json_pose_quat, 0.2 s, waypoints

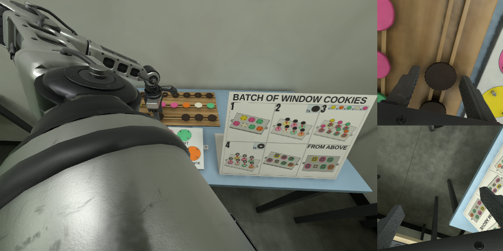R 305 -152 400, 0 0 -100, 0 100 0, 110. L 210 532 28, 0 0 -100, -58 -82 0, 58. Base. Head 57 50. Camera 82 65 498, 35 54 -77, 84 -54 0
{"right": {"position": [0.305, -0.152, 0.400], "rotation": [0.000, 0.000, -1.000, 0.000], "gripper": 0.110}, "left": {"position": [0.210, 0.532, 0.028], "rotation": [0.001, 0.953, -0.302, -0.002], "gripper": 0.058}, "base": [0.000, 0.000, 0.000], "head": [0.996, 0.872]}

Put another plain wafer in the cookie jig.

{"right": {"position": [0.306, -0.153, 0.401]}, "left": {"position": [0.210, 0.532, 0.029], "rotation": [0.002, 0.955, -0.296, -0.004], "gripper": 0.037}, "base": [0.000, 0.000, -0.001], "head": [0.994, 0.872]}
